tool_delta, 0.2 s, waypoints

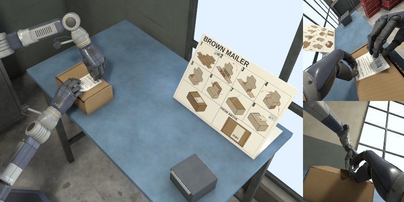R -308 958 938, 38 36 85, 39 -90 20, 19, tips 16 31 124, 24 65 125, 6 64 125, -10 40 66, -22 39 59. L -240 967 1006, -2 100 2, -75 -3 66, 10, tips 15 -34 124, 24 -59 125, 6 -59 125, -10 -41 66, -21 -39 59. Base. Camera 1864, 0 75 67, 100 0 0

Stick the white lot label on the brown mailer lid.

R503493486500500499518t497483501i500500500m500500500r500500500l500500500 L500502504499500500501t500500500i499500500m500499500r499500500l500500500 B500500500
